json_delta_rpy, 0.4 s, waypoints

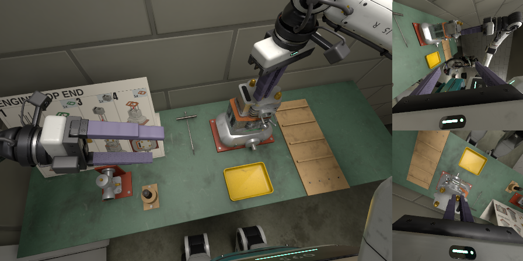R 492 -82 288, -1 0 -100, -35 94 0, 13. L 360 201 335, 0 -94 -34, 1 -34 94, 110. Base. Camera 204 136 708, 44 -7 -90, -14 -99 1

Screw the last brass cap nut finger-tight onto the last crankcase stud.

{"right": {"position": {"x": 0.1, "y": 0.1, "z": -7.9}, "rotation": {"roll": 0.0, "pitch": 0.0, "yaw": -0.1}, "grip": 0.00}, "left": {"position": {"x": 0.1, "y": 0.2, "z": -0.3}}, "base": {"forward": -0.1, "left": 0.0, "turn_left": 0.0}}
